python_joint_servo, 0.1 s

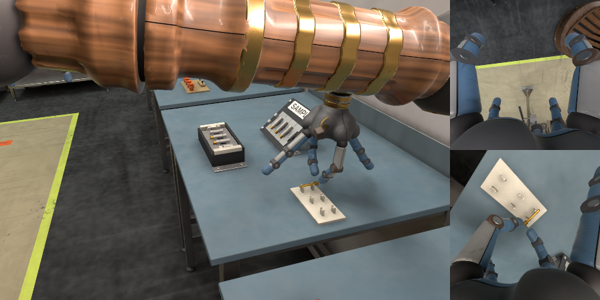R joints 48 81 -101 87 89 -80 -14, 713 -292 55, -11 9 -99, 61 79 0, 18, tips 0 -19 179, 145 0 159, 0 18 178, -144 0 159. L joints -22 87 83 120 -91 -97 -8, 503 522 258, 0 0 -100, 0 -100 0, 195, tips 0 110 179, 110 0 179, 0 -110 179, -110 0 179. Torso joints 408. Base. Camera -27 -573 521, 70 55 -46, 60 -80 -4
right.servo_j([0.846, 1.409, -1.761, 1.514, 1.552, -1.399, -0.239])
right.gripper.move(0.018)
right.move_thumb(0.000, -0.019, 0.179)
right.move_index(0.145, 0.000, 0.159)
right.move_middle(0.000, 0.018, 0.178)
right.move_ring(-0.144, 0.000, 0.159)
left.servo_j([-0.384, 1.522, 1.450, 2.090, -1.585, -1.699, -0.134])
left.gripper.move(0.195)
left.move_thumb(0.000, 0.110, 0.179)
left.move_index(0.110, 0.000, 0.179)
left.move_middle(0.000, -0.110, 0.179)
left.move_ring(-0.110, 0.000, 0.179)
torso.move(0.408)
base.move(0.000, 0.000, 0.000)

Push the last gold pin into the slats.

right.servo_j([0.842, 1.394, -1.768, 1.504, 1.538, -1.391, -0.244])
right.move_index(0.146, 0.000, 0.158)
right.move_middle(0.000, 0.019, 0.178)
right.move_ring(-0.147, 0.000, 0.157)
